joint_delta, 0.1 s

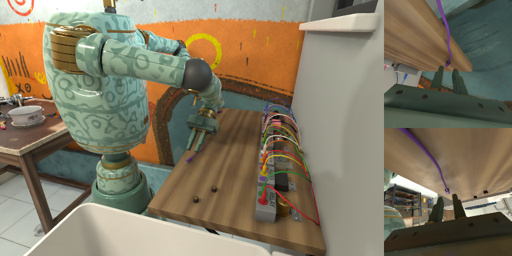R joints 87 -1 -118 80 152 -137 70, 350 -100 40, -30 -68 -67, 91 -41 0, 22. L joints 84 65 -122 127 41 -99 -26, 428 382 38, 60 43 -67, -58 81 0, 22. Torso joints 352. Base. Camera 415 -810 433, -9 91 -40, 100 10 0

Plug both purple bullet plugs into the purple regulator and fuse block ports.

R494531497533479517505500 L501491506460504530486500 B500500500
